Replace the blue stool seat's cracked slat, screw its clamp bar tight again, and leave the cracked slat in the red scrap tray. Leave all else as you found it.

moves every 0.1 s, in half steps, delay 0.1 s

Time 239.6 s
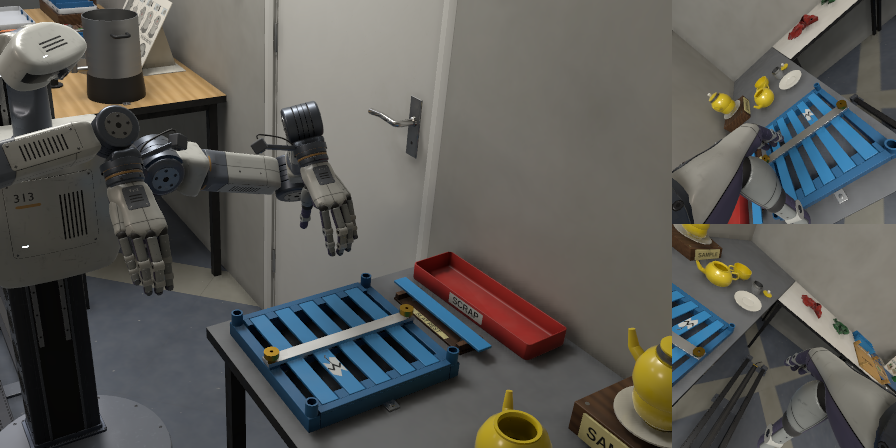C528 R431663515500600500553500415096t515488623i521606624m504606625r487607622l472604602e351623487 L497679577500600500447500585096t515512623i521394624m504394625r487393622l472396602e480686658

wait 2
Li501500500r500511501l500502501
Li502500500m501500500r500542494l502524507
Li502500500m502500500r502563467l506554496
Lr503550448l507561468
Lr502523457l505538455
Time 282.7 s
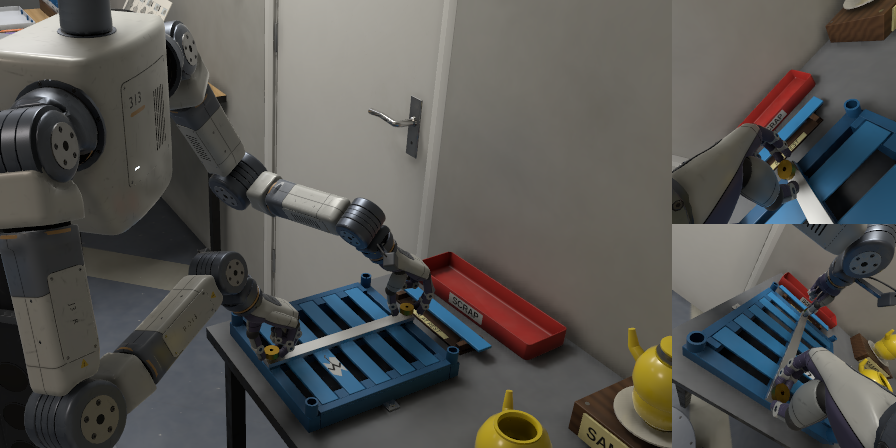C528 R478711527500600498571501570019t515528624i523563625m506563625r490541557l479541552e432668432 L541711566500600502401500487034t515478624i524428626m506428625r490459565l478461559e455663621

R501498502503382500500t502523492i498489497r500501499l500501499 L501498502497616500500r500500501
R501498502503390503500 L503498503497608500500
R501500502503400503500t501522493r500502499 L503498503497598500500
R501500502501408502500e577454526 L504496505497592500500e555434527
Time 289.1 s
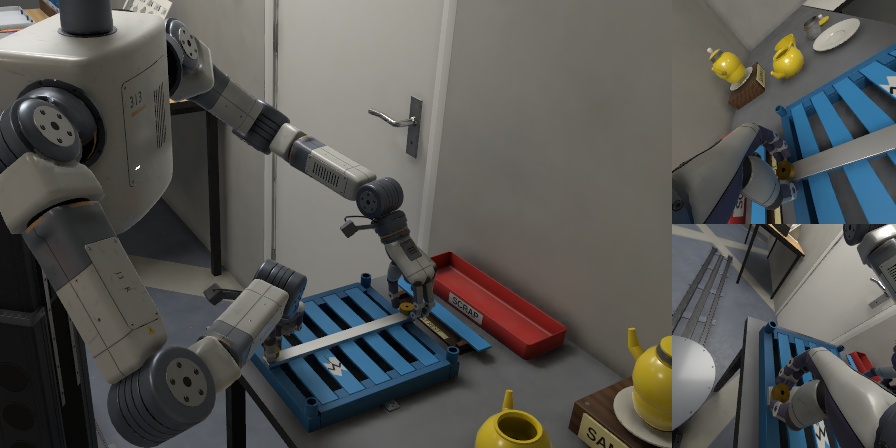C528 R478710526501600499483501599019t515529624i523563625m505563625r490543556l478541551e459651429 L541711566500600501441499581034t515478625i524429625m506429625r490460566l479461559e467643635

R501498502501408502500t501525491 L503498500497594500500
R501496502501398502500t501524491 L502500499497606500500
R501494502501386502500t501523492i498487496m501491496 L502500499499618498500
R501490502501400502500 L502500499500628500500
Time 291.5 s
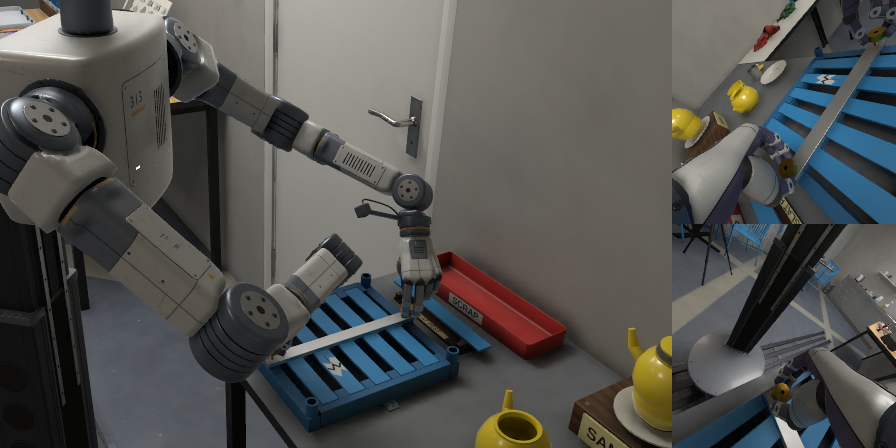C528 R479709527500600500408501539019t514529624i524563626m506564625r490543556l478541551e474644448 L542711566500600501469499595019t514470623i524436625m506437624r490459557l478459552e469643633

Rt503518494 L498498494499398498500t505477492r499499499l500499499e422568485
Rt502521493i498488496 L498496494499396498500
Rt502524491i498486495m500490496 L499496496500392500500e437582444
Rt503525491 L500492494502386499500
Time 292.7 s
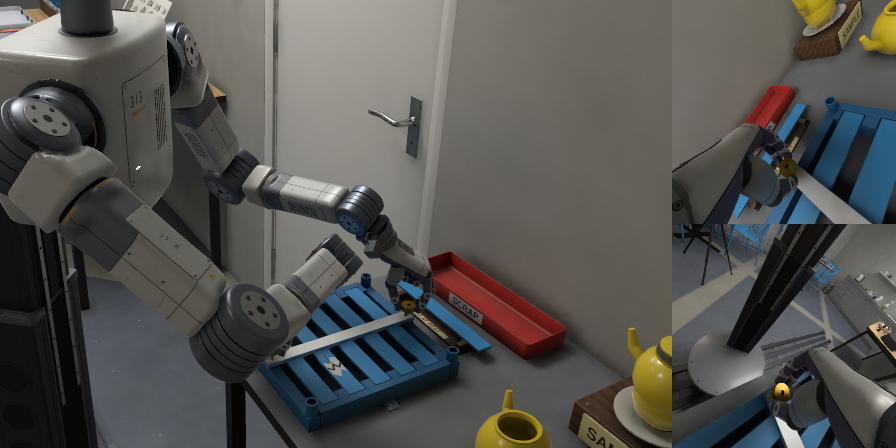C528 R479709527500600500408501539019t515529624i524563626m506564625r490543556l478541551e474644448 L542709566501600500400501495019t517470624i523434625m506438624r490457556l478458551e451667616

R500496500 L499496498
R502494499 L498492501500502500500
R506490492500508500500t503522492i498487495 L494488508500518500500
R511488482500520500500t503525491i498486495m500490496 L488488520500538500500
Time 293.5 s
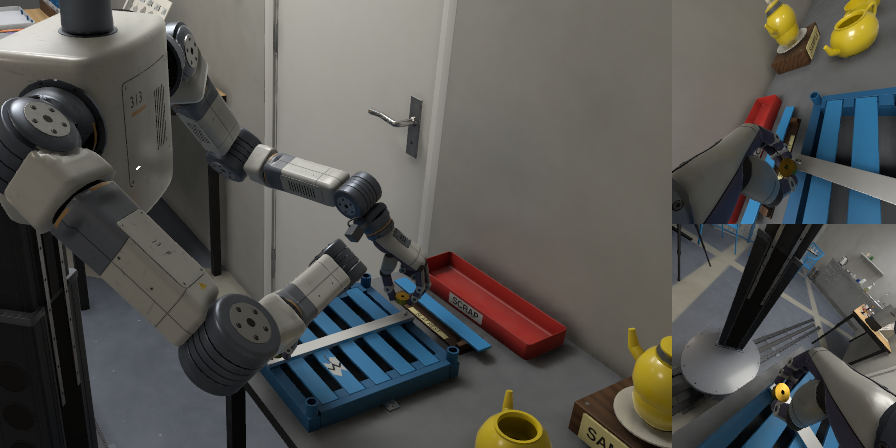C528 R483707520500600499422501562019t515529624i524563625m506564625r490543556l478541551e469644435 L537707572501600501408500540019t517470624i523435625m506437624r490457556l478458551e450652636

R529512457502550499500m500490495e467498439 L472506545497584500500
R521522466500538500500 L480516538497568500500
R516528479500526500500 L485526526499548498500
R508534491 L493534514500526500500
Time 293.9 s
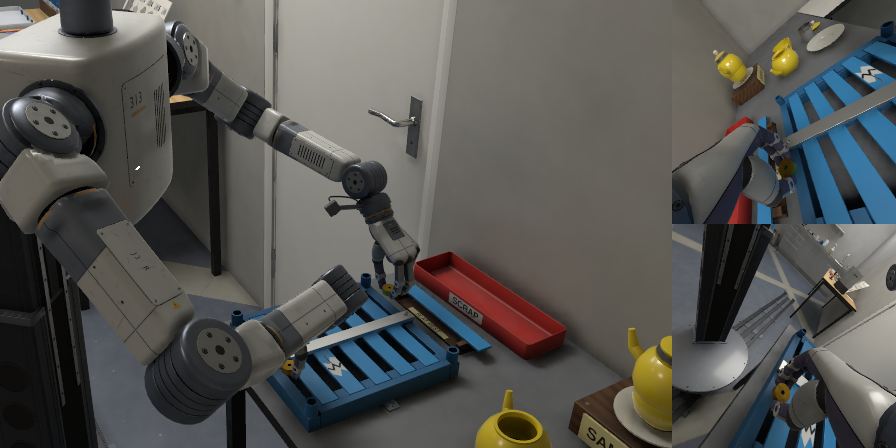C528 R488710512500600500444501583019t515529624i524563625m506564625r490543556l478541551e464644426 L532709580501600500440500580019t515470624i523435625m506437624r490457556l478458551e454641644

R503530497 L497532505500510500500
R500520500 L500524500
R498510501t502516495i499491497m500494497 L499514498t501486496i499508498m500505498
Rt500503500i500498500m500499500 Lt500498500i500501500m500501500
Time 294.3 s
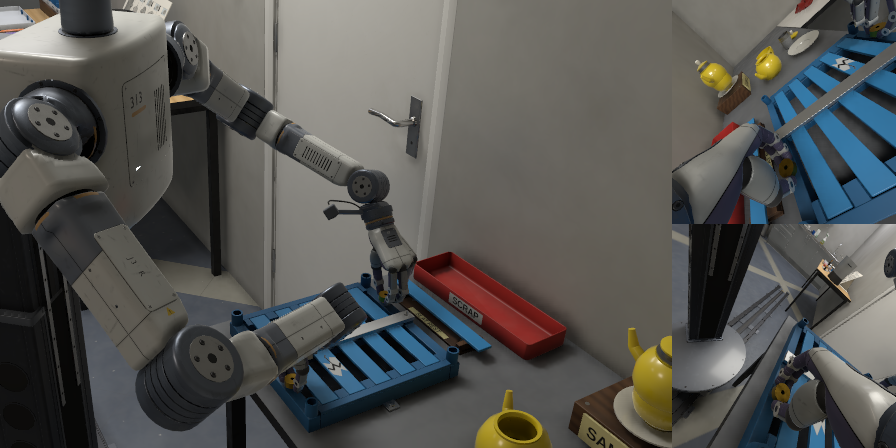C528 R488715511500600500447500585019t515529624i524563625m506564624r490543556l478541551e462646427 L532715581501600500446501584019t515470624i523435625m506437624r490457556l478458551e454643643

Rt500498500i500502500m500502500 Lt500502500i500498500m500498500
Rt500496500i499504500m500503500 Lt500503500i500496500m500496500
Rt500493500i499509500m500508500r500499501l500499501 Lt500507500i500492500m500492500r500501501l500501501
Rt501492500i500509500m500509500r500500503l501497503 Lt500508500i500492500m500491500r500501502l501502504
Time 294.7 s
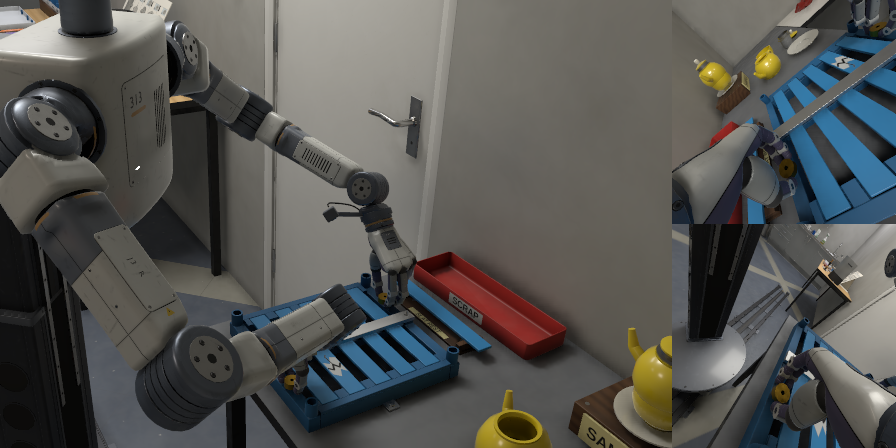C528 R488715512501600500447501585026t514526624i523566625m506567625r490543556l478541551e462646427 L532715581501600500446500584026t515474624i523432625m506434624r490457556l478458551e454643643

Rt501495500i500506500m500505501r500498506l500498505 Lt500505500i500497500m500494500r500500505l500501503
Ri500502500r500499503 Lr500501504l501502505
Rr500497504l500500502 Lr500501507l500500503
Rr500498504l500501503 Ll500500503
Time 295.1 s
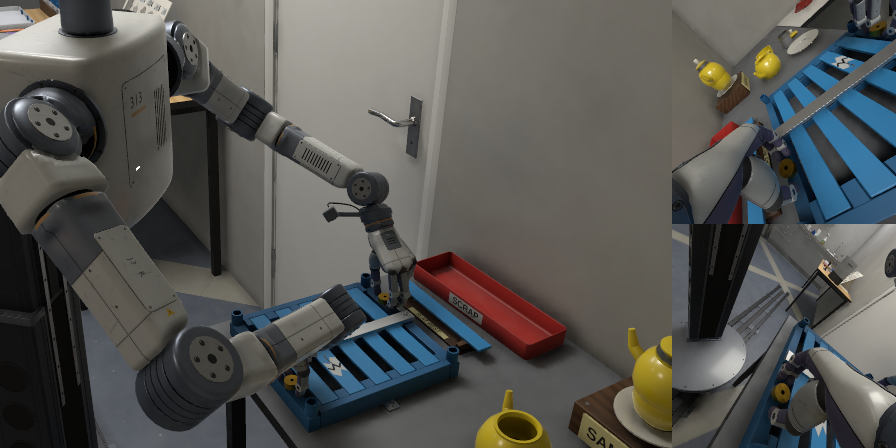C528 R488715512501600500447501585039t515520624i523574626m506573626r490541561l478539555e462646427 L532715581501600500446500584038t515480624i523427625m506427625r490459561l478460556e454643643

Rt500501500 Li501500500r500501504l500500502
hold
Rr500501501l501500501 Ll501500501
Rr500501501 Ll501500501
R500492500l501500501 L500492500
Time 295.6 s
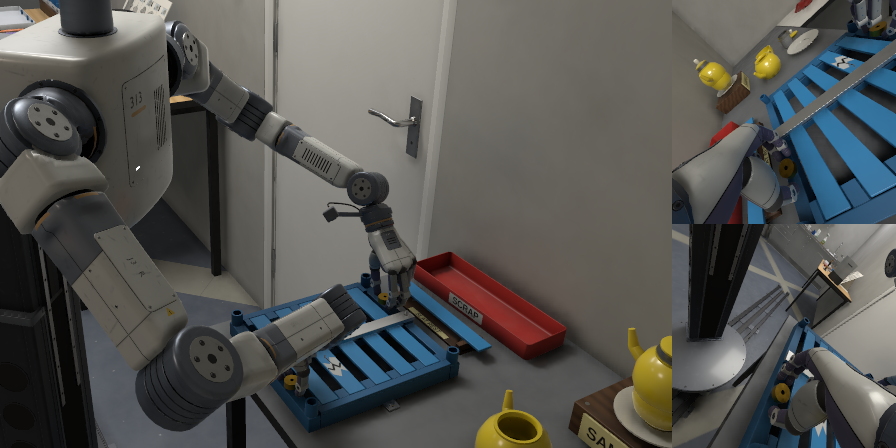C528 R488715512501600500447501585038t515521624i523574626m506573626r490540565l478540558e462646427 L532715581501600500446500584038t515480624i524427625m506426625r490460566l478460558e454643643

R500480500r500500501l500499501 L500480500l500501501
R495466510 L505466490
R485460523 L515460477
R475466548 L527464451
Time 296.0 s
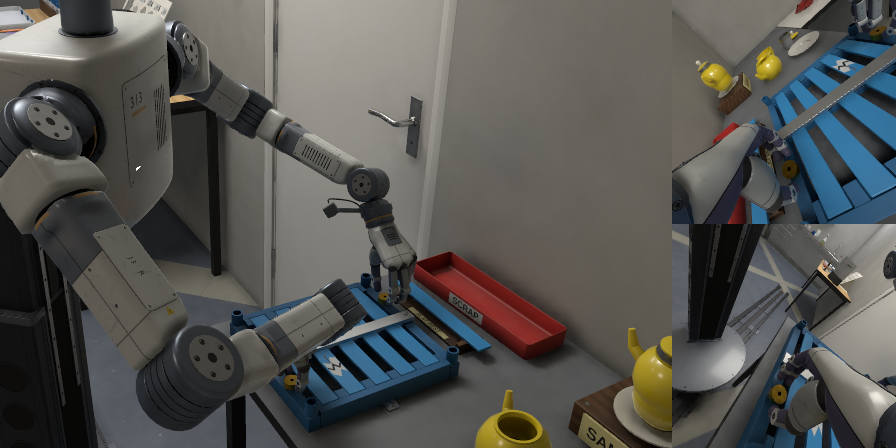C528 R488711513501600500447501585038t515521624i523574626m506573626r490540566l479539559e463645426 L532711580501600500446500584038t515480624i524427625m506426625r490460566l478461559e455642644

R463478568 L538478431
R461498572 L539498428
R468514558 L533516443
R480530535 L520530465
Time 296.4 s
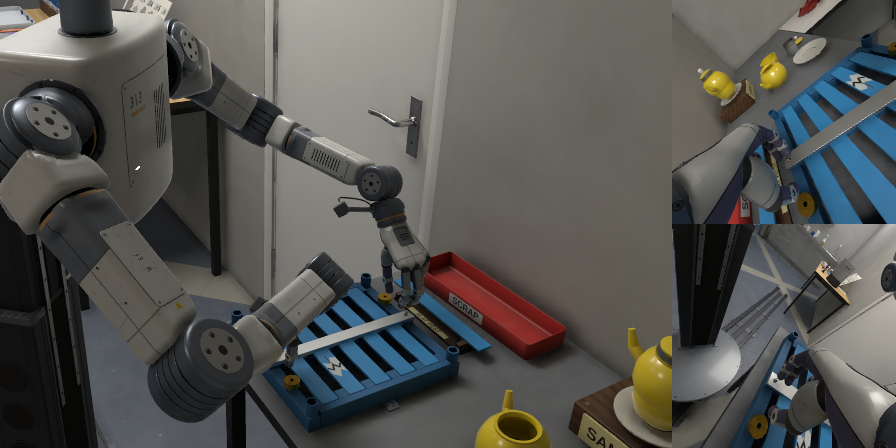C528 R482708524501600500447501585038t515521624i523574626m506573626r490540566l478539559e466647434 L538708569501600500446500584038t515480624i524427625m506426625r490460566l478461559e462647635

R489538515t500503500i500496500m500496500e496512517 L508538485t500497500i500502500m501502500
R497536503t500512500i500488500m500487500 L502534496t500489500i500511500m501511500
R500524500i500488500m500487500 L500524500t500489500
R502514499t500511500m500494500 L500512500t500490500i500511500m500511500
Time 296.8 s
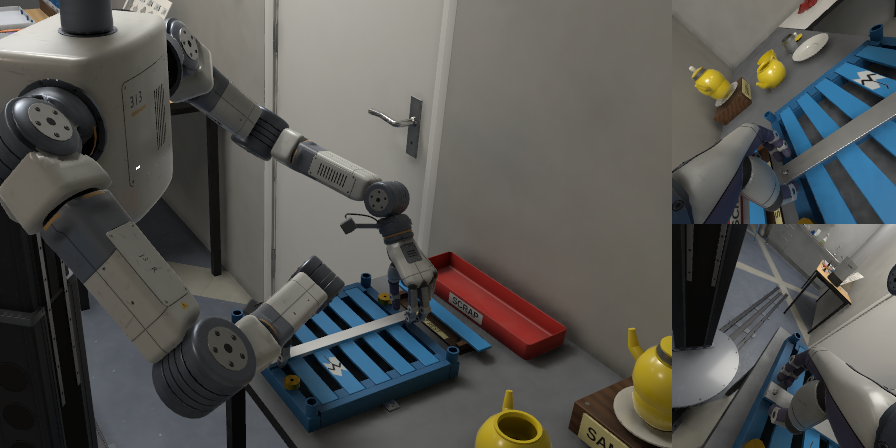C528 R480714528500600500447501585024t515527625i523566626m506566626r490540566l478539559e465649436 L540714565501600500446500584026t515474624i524433625m507433625r490460566l478461559e463650632

R502506499t500503499i500498499m500498498 L500506500t501499500i499500500m500499500
Rt501512496i499496498m500494497r500501498l501500498 Lt501490496i498502498m499501498r500499498l501500498
Rt502519493i499491496m499490495r500500497 Lt502482494i498506497m499505497r500500497
Rt502522493i499489497m499489496r500500497l501500497 Lt502481494i499508497m499507497r500500497l501499497
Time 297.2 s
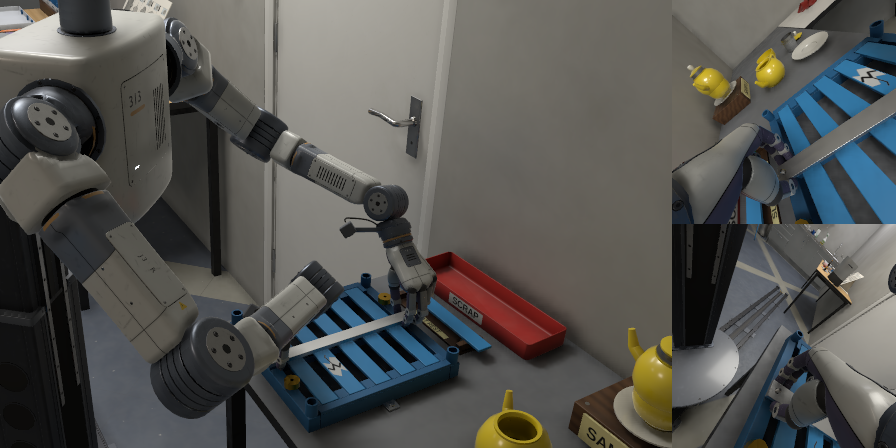C528 R480715528501600500447500585021t515528624i523564625m507564626r490540565l479539558e465650436 L540715565501600500446500584022t515472624i523435625m506434624r490460565l479461558e463650631

Rm499489496r500500497 Lt502481494i499510497m500509497r500500497
Rr500500497l501500497 Lr500500497l501499498
R500500500r500500497 L500498500r500500497l500500498
R500494500r500500497l500500498 L500494500r500500497l500500498
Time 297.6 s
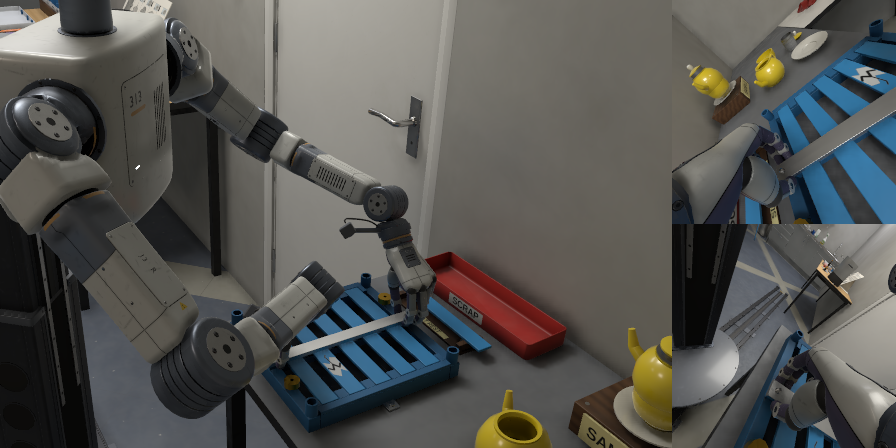C528 R480715528501600500447500585020t515528624i524564625m506564625r490540561l479539555e465650436 L540715565501600500446500584021t515471624i524435625m507435624r490460561l479460555e463650632

R502486499r500500497l500500498 L500484500
R502474499 L500472500r500499497l500499498
R502466496 L503464497
R510464487r499501498l500501499 L510464487
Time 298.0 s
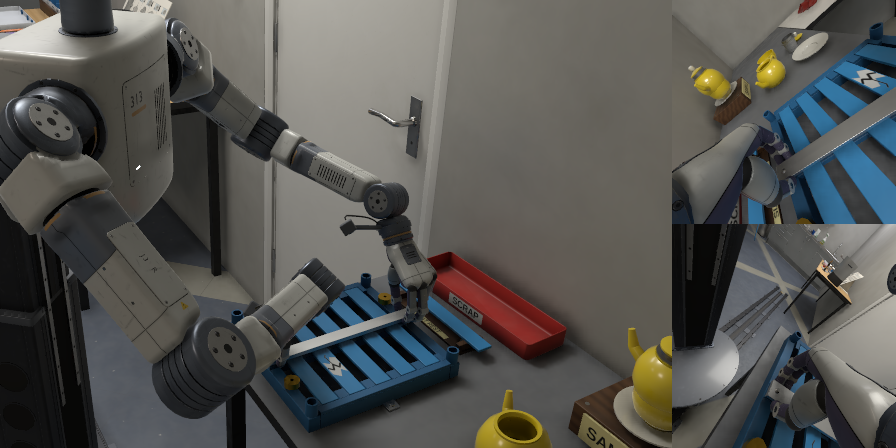C528 R480712527501600500447500585021t515528624i524564626m506564626r491540558l479539553e465648435 L540712565501600500446501584021t515471624i524435625m507435624r490459558l478459553e463649633

R521468469 L521468469r500499499l500499498
R536476446 L536476446
R547484429r500502499l500501499 L548484430
R552494422 L552492419r499499499
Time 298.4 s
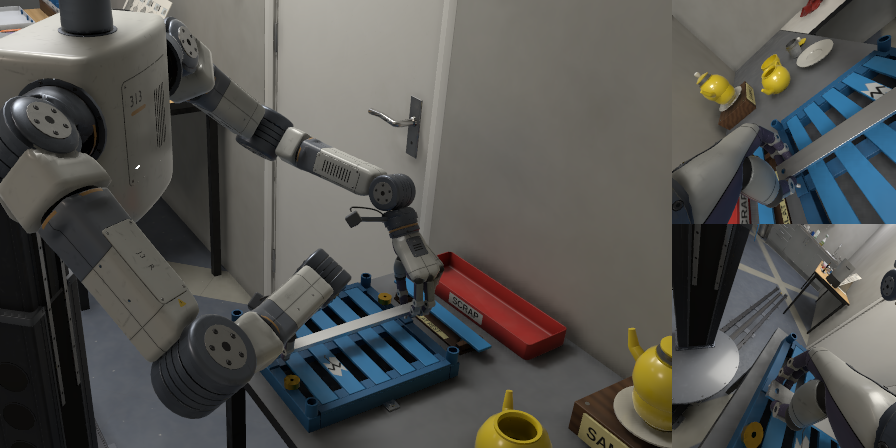C528 R485706520501600500447501585020t515528624i524564626m506564626r490541557l479540552e465644429 L545706558501600500446501584021t515471624i524435625m507435624r490458557l478458551e469650626

R553498421 L552498419
R554502418 L554502418
R552504422 L550504423
R544508434 L544506434
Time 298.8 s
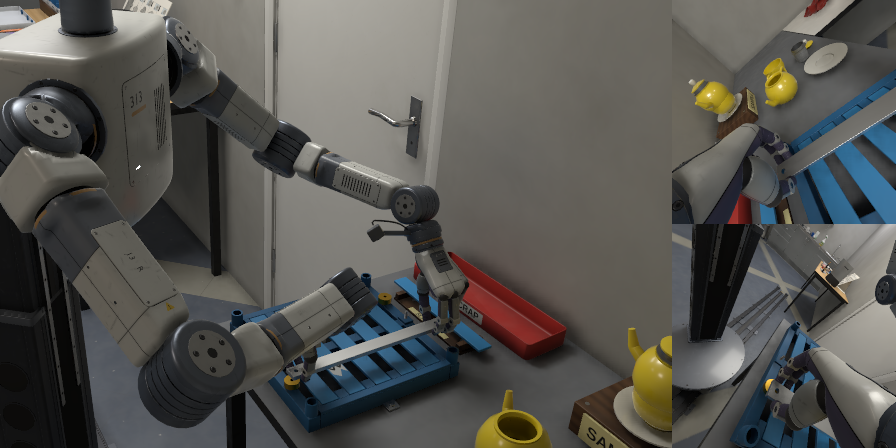C528 R494706505501600500447500585020t515528624i524564626m506564626r490542556l478541551e463641422 L554706543500600500446500584021t515471624i524435625m507435624r490458556l478458551e479652611

R532512452 L532510452
R518516474 L518516474
R507518489e503500500 L507520489
R500516500 L500516500
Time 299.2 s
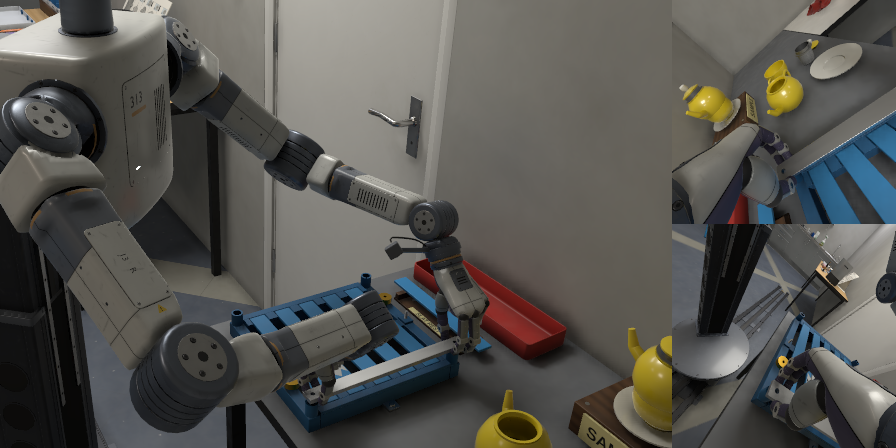C528 R500708496500600500447500585020t515528624i524564626m506564626r490542556l478541551e462641421 L560708534501600500446500584021t515471624i524435625m507435624r490458556l478458551e483653604

R498512501t501513496i499493498m500493497l500501500 L500512500t501489497i499506499m499505498
R500506500t500502500i500499500m500499500l500501500 L500504500t500498500i500501500m500501500
Rt500498500i500502500m500502500l500499500 Lt500502500i500498500m500498500
Rt500497500i500504500m500504500l500499500 Lt500504500i500496500m500496500
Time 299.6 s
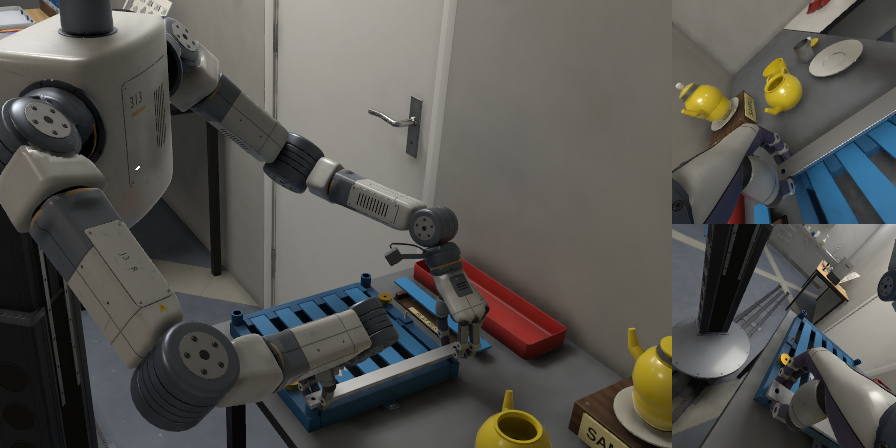C528 R499710497501600500447500585022t515527625i524564626m506564626r490542556l478542551e463641421 L560710534501600500446501584023t514472624i524435625m506434625r490458556l478458551e483653603

Rt500493500i500509500m500508500r500499501l500499501 Lt500506500i500493500m500494500r500501501l500501501
Rt500493500i500509500m500509500r500499504l501499504 Lt500506500m500494500r501503503
Rt500496500m500505500l501499503 Lr500501506l501502505
Ri499501500r500499507l501499505 Lr500501505l501501504
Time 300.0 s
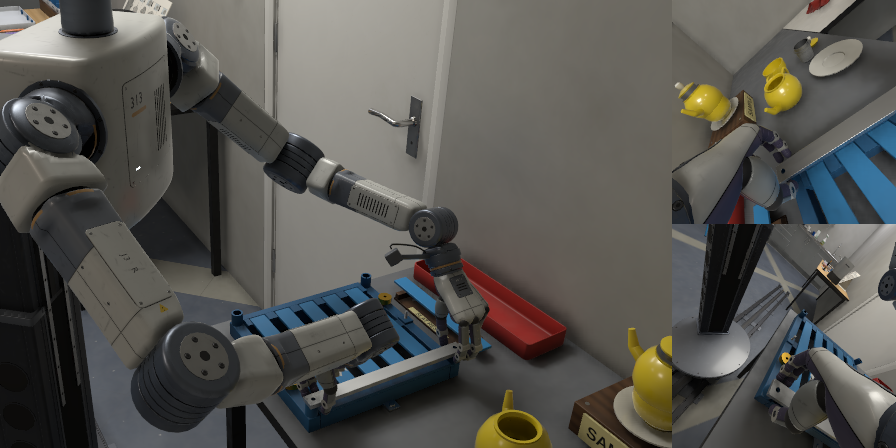C528 R500710496501600500447500585038t515520625i524574626m506573626r490541559l478540554e462641421 L560710534501600500446500584035t514478624i524428625m506428625r490460558l478459552e483653603

Ll501501506
Rr500499505l500500504 Lm500500501r500500502
Ri500499500r500500502l500500502 Lr500500502l500501503
Rl500500502 Lr500500502l500500502
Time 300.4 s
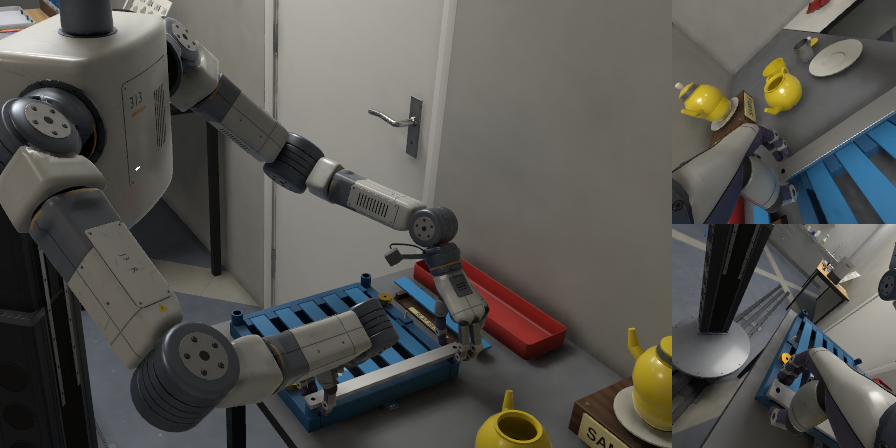C528 R500710496501600500447501585039t515520624i523574626m506574626r490540565l478539558e462641421 L560710534501600500446500584037t514479624i524427625m506427625r490460563l479461558e483653603

Lr500500502
Lr500500502
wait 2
R500490500 L500490500
R500480500 L497480500
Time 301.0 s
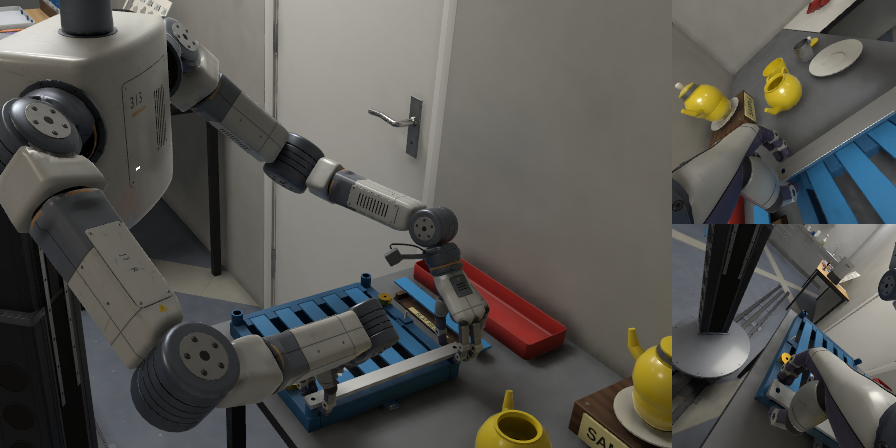C528 R500710496501600500447500585038t515520624i523573626m506574626r490540566l478539560e463641421 L560710534501600500446500584037t514479624i524427625m506427625r490460566l478461560e483653603

R498462494 L480470504500486500500
R493450485t500499500i500501500m500501500 L452470509500468500500t501501501i500499501m500499500
R487446472 L414480513501444502500e417548539
R479450463 L387492515501424502500i500499500e385570522
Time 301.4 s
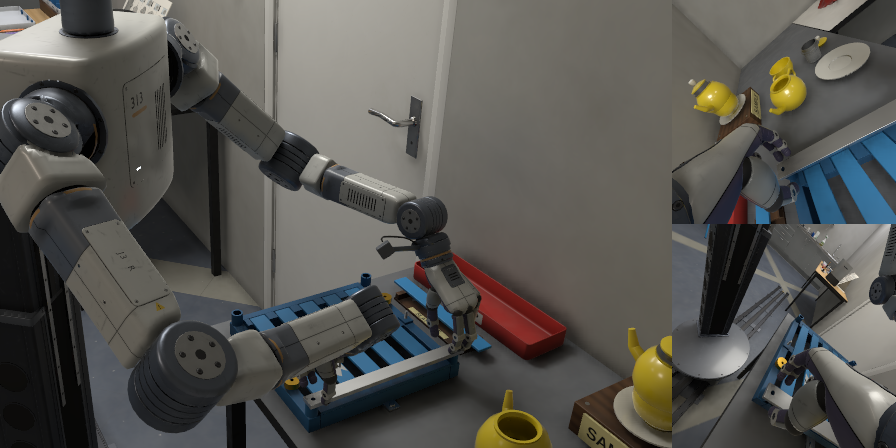C528 R499702494501600500447501585039t515519624i524574626m506574626r490540566l478539560e461637417 L552705536501600501432500573039t515480625i524426626m506426626r490460566l478461560e476656610

R478462461 L368504518500410500500e364580503
R483472467 L362506520500404500500e358574484
R490484479 L358508521500400500500e357568464
L359506522500400500500
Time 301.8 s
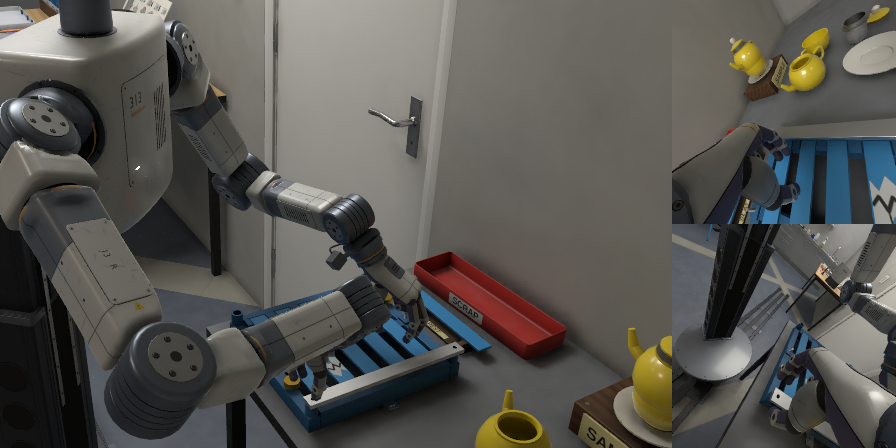C528 R495696488501600500447501585040t515519624i524574626m506575626r490540566l478539560e458634410 L526705540501600500402501521040t515480625i524426625m506426626r490460566l478461560e450671609

L359508522501400502500
L359510522501402502500
L379520518501416502500e390520436
L408534512503438503500e428508461
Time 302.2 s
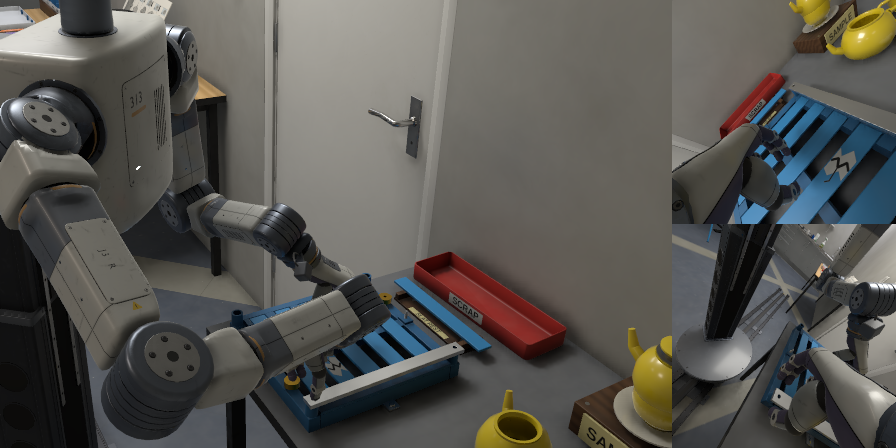C528 R495695488501600500447500585040t515519624i524574626m506575626r490540566l478539560e457634410 L501707545501600500408501461040t515480625i524426625m506426626r490460566l478461560e425677598

L446546507503464503500e464502486
L479550502503484503500e485500497
L494542500e496498501
L499526498t500496500i500502500m500503500e498498501
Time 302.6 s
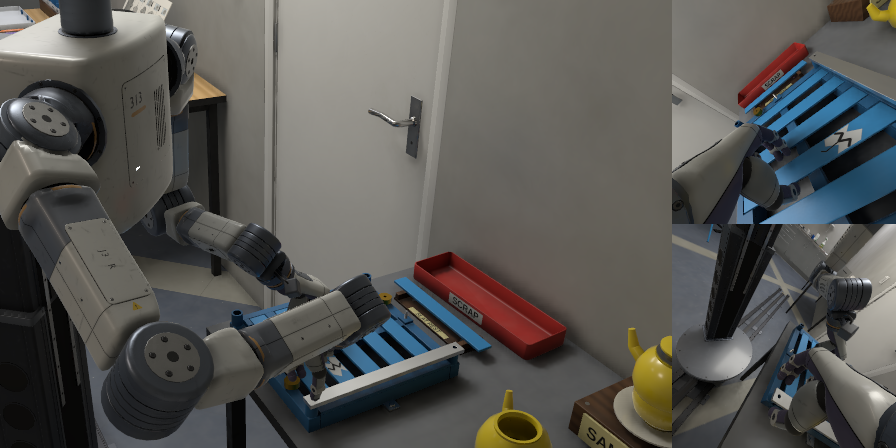C528 R495695488501600500447501585040t515519624i524574626m506575626r490540566l478539560e458633410 L494715546500600501416501446040t515480625i524426625m506426626r490460566l478461560e420677596

L499512498t500487500i500512500m500513500e498500501
L500506500t500487500i500512500m500512500
Lt500494500m500508500
Lt501489496i499501498m499503497r500500499l501500499
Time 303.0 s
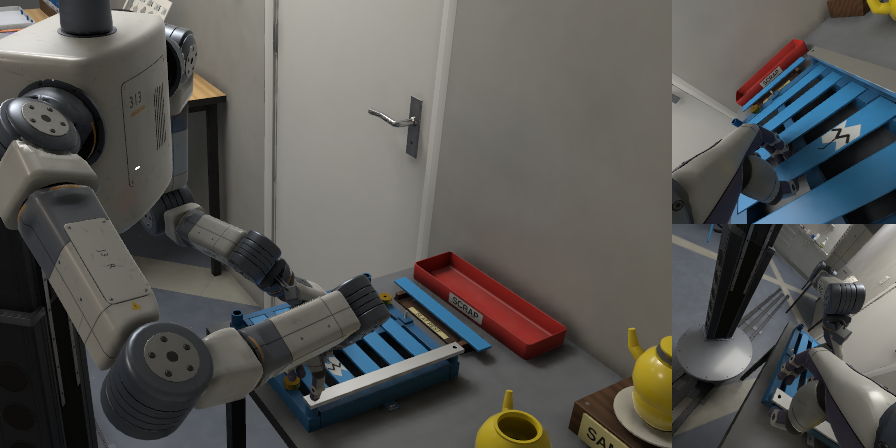C528 R495695488501600500447501585040t515519624i524574626m506575626r490540566l478539560e458634410 L494716546500600501416501446028t515476626i524433626m507433627r490460566l478461560e420677596

Lt502479493i499504498m499506496r500500497l501500497
Lt502474491i498507497m499509495
Lt502476492i499509497r500500497l501500497
Li499511497m500512496r500500497l501500498
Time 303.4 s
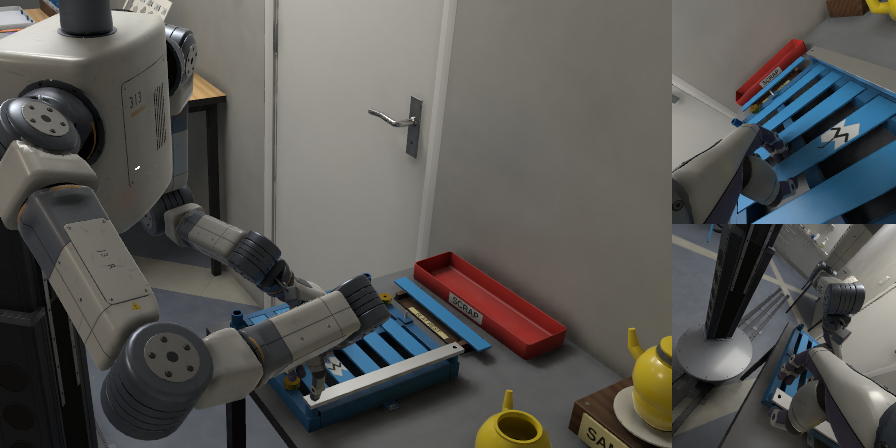C528 R495695487501600500447500585040t515519624i524574626m506575626r490540566l478539560e457634410 L494717546500600501416501446026t515473624i524432625m506432625r490460562l479461556e420677596

Ll500500498
Lr500500497l500500498
hold
Lt502476493r500499497l500499498
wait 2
L500498500r500499499l500499498
L500492500
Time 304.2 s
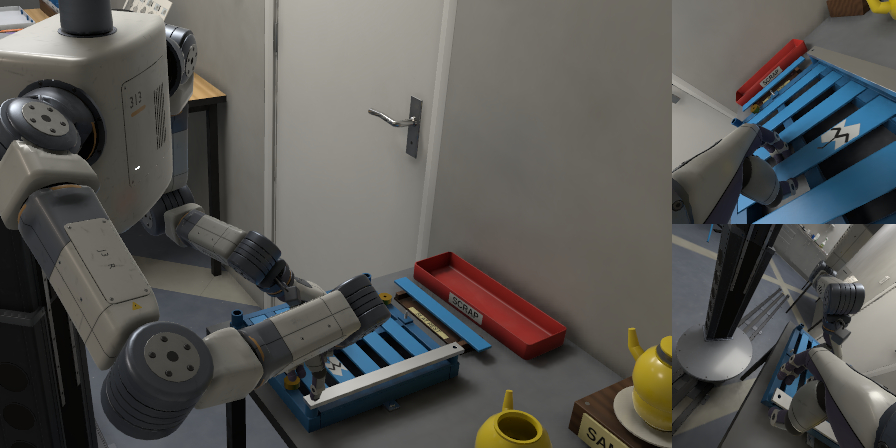C528 R495695488501600500447501585040t515519624i524574626m506575626r490540566l478539560e458633410 L494717546500600501416501446026t515474625i524432625m507432625r490460557l478460553e419677596

L500488500
L502484499r499499499
L502488499
L500492500
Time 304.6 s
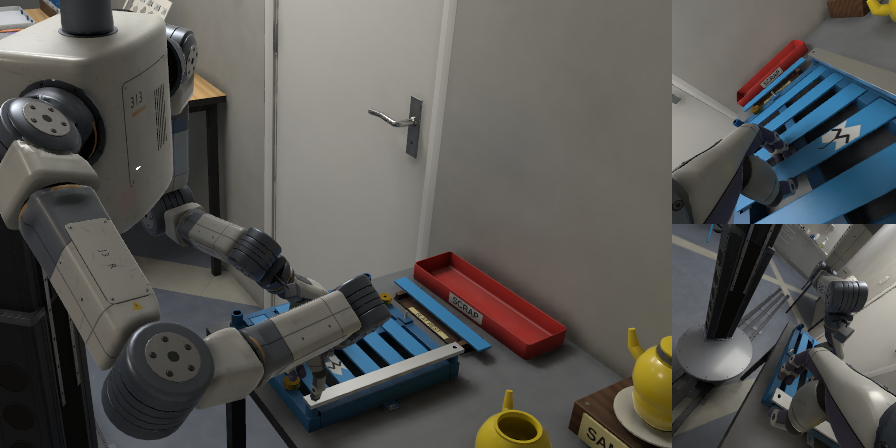C528 R495695488501600500447501585040t515519624i524574626m506575626r490540566l478539560e458633410 L494714546500600501416501446026t515473625i524432625m507432625r490458556l478459551e420678596

L495496507
L490496513
L487496522
L484490524
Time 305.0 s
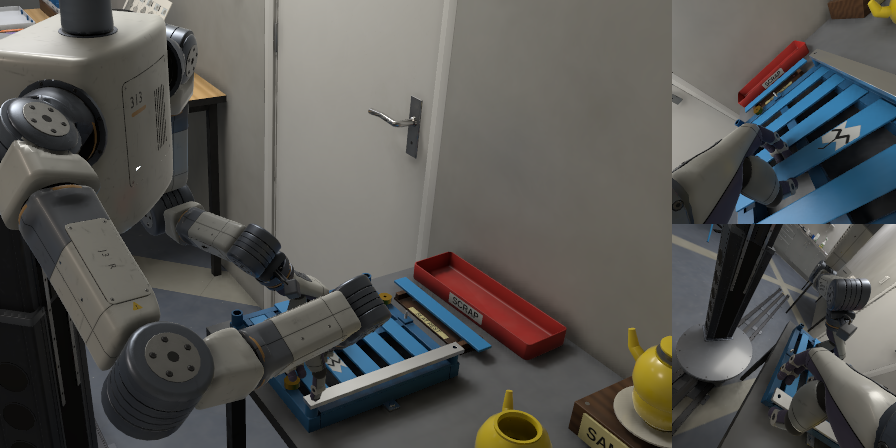C528 R495695488501600500447500585040t515519624i524574626m506575626r490540566l478539560e458633410 L493713547500600501416501446026t515473625i524432625m507432625r490458556l478459551e418677598

L485476523
L489462515
L495460507
L497468503
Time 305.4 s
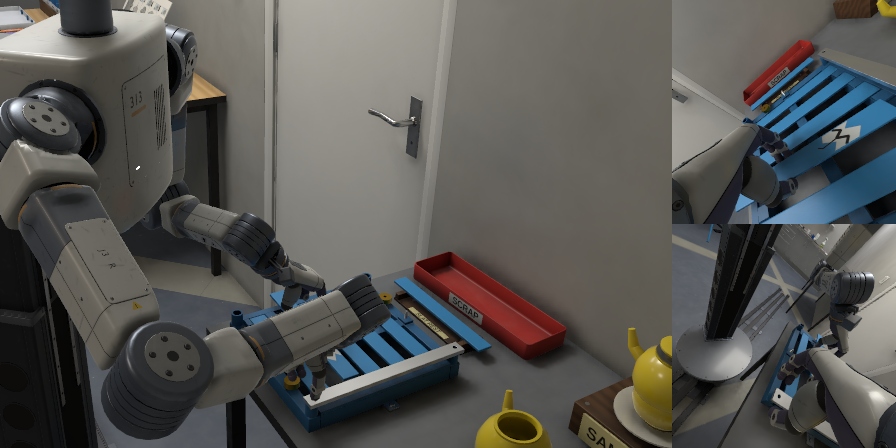C528 R495695488501600500447501585040t515519624i524574626m506575626r490540566l478539560e458633410 L491709551500600501416501446026t515473625i524432625m507432625r490458556l478459551e417676600

L498482501
hold
hold
hold
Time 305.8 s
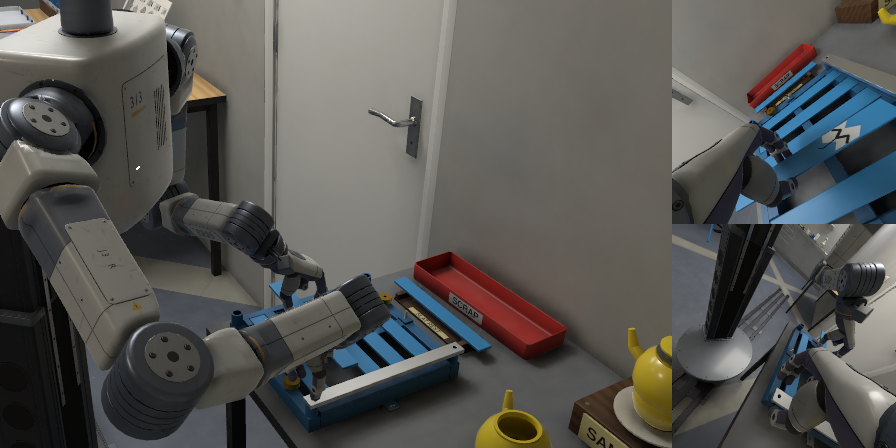C528 R495695488501600500447500585040t515519624i524574626m506575626r490540566l478539560e458633410 L491705552500600501416501446026t515473625i524432625m507432625r490458556l478459551e417676600

L516500507
L533498517e525500511
L560496533e543500516
L580496545e552498518
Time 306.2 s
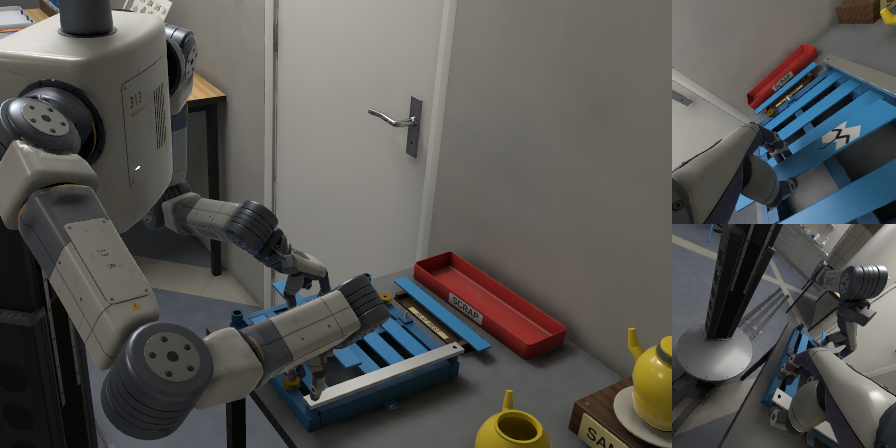C528 R495695488501600500447501585040t515519624i524574626m506575626r490540566l478539560e458634410 L495705553500600501416501446026t515473625i524432625m507432625r490458556l478459551e421676601

L600498556499498498500e561496519
L610498564e566492520
L616498572500496500500t503476492m499513495r500499499e571490521
L620498577e575486520
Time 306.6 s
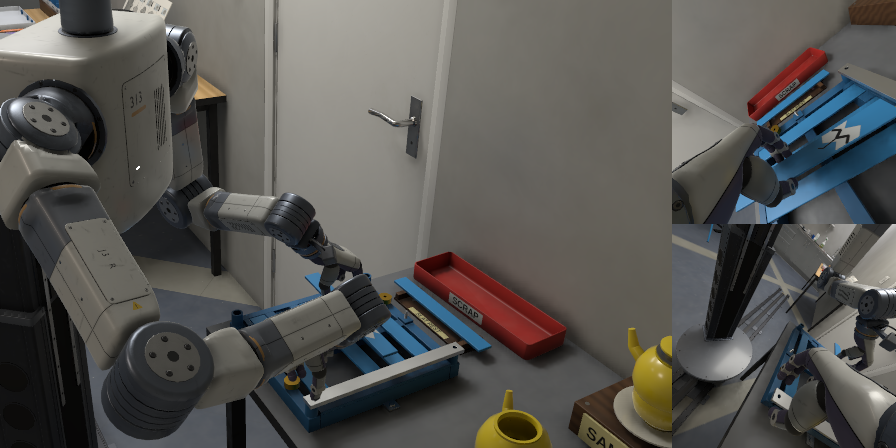C528 R495695488501600500447501585040t515519624i524574626m506575626r490540566l478539560e458633410 L514705564500600501416500445026t515473625i524432625m507432625r490458556l478459551e433675604

L621498578500496500500e576484519
L621500578e577480516
L620498577500498497500e576478512
L619498575500498497500e577474508
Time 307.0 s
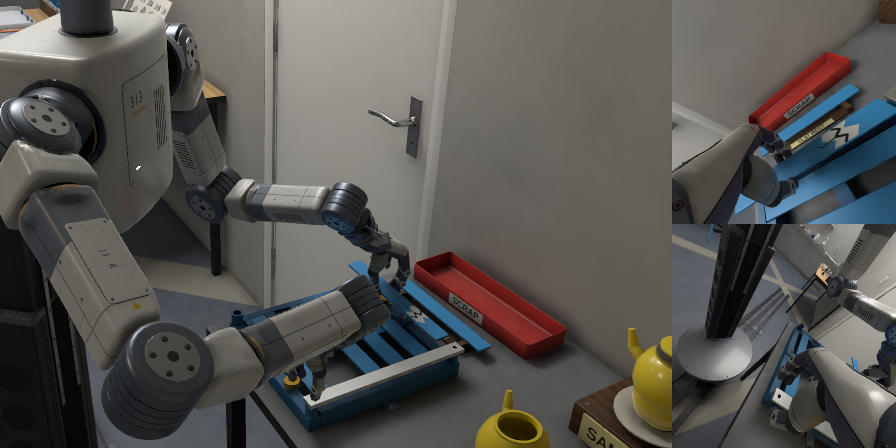C528 R495695488501600500447501585040t515519624i524574626m506575626r490540566l478539560e458633410 L537705578499600501417500444026t516473625i524432625m506432625r490457556l478459551e448672607

L618500568e581472502
L614500560499498498500e583468495
L614502550e585466489
L609502542e584462481
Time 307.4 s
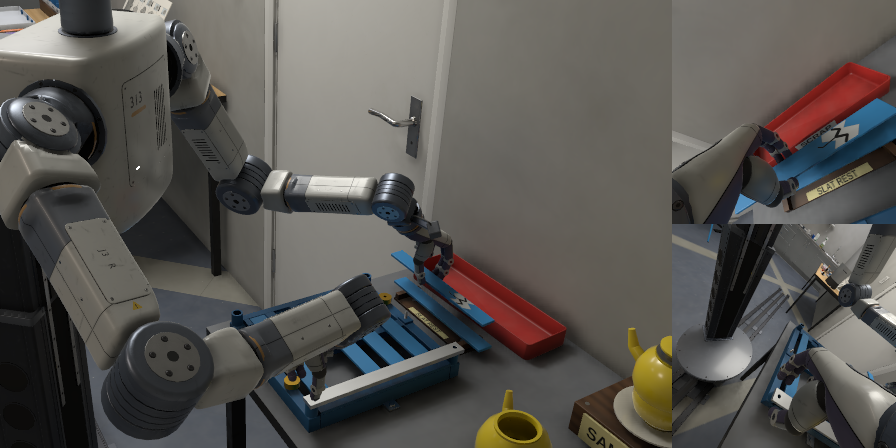C528 R495695488501600500447501585040t515519624i524574626m506575626r490540566l478539560e458633410 L559705590499600500418500443026t516473624i524432625m506432625r490457556l478459551e464666606

L599506534
L584508528502500499500
L554512517
L528512508
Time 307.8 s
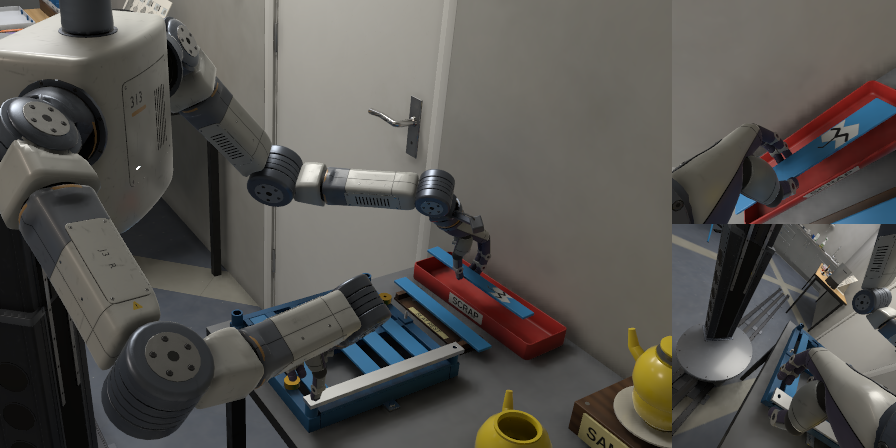C528 R495695488501600500447501585040t515519624i524574626m506575626r490540566l478539560e458633410 L578706596499600500418499442026t516473624i524432625m506432625r490457556l478459551e477659602

L508510501
hold
hold
hold
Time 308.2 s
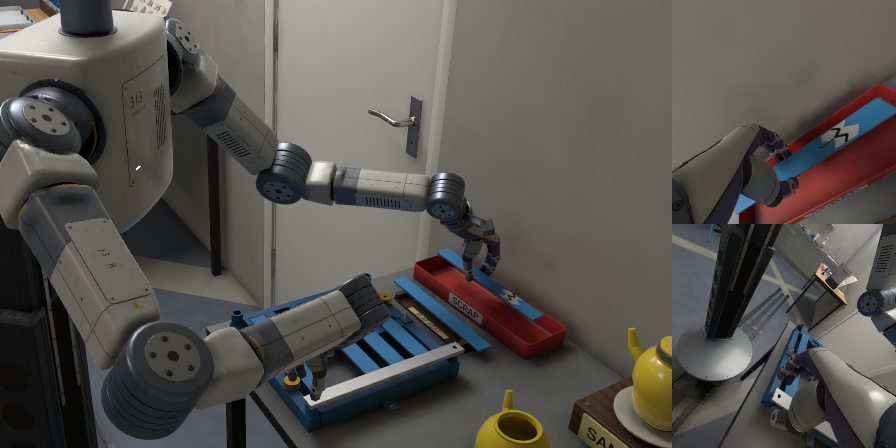C528 R495695488501600500447501585040t515519624i524574626m506575626r490540566l478539560e458633410 L580708597500600500418500442026t516473624i524432625m506432625r490457556l478459551e478658601

L500512500t501476492
L500526500499502498500
L500544500
L500554500
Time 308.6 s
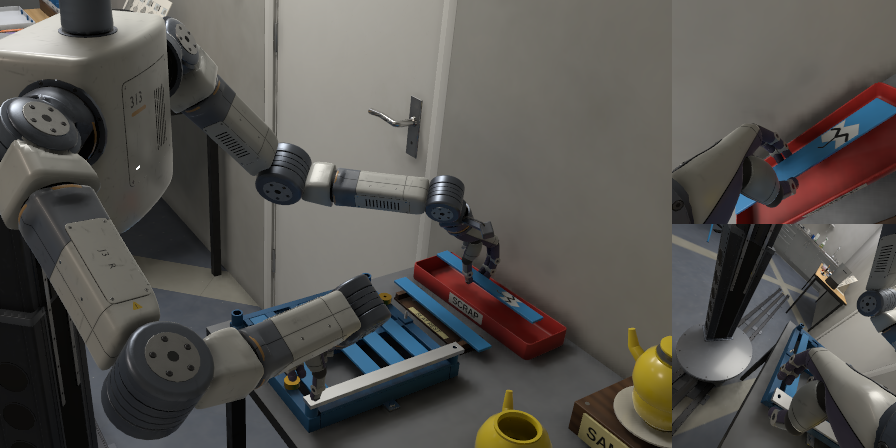C528 R495695488501600500447500585040t515519624i524574626m506575626r490540566l478539560e458633410 L580711597500600500418500443026t516473624i524432625m506432625r490457556l478459551e477659600

L500552500
L500542500
L500528500
L500516500t500482495i499508498m500509497
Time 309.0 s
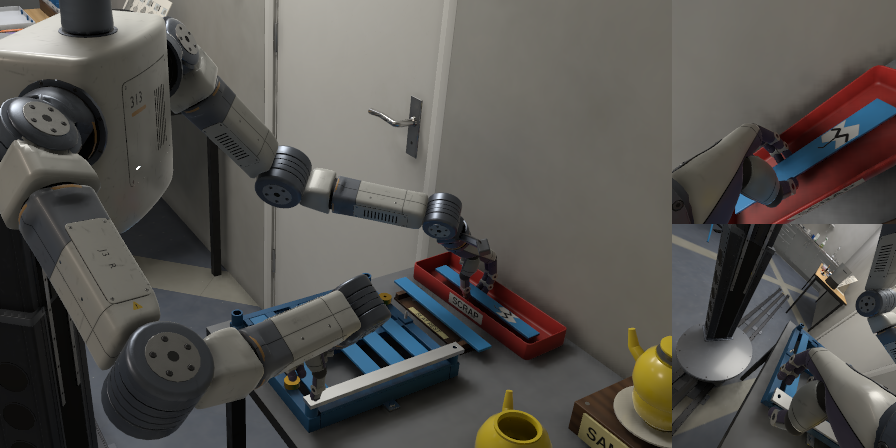C528 R495695488501600500447501585040t515519624i524574626m506575626r490540566l478539560e458633410 L580720597500600500418500443026t516473624i524432625m506432625r490457556l478459551e478659598

Lt500494499i500503500m500503499
Lt500501500i500499500m500499500
Lt500503500i500497500m500497500
Lt500504500i500496500m500496500
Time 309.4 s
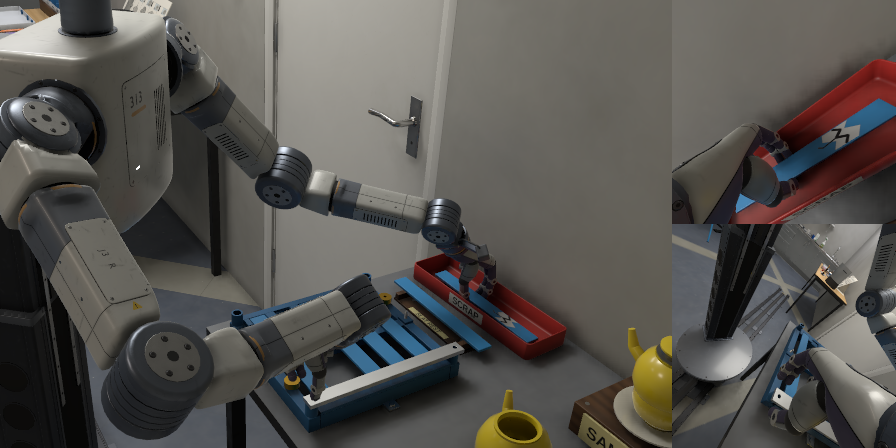C528 R495695488501600500447501585040t515519624i524574626m506575626r490540566l478539560e458633410 L580721597501600500418500443030t516475625i524431626m507431625r490457556l478459551e478659598

hold
Lt500503500i500499500r500500501l500500501
hold
hold
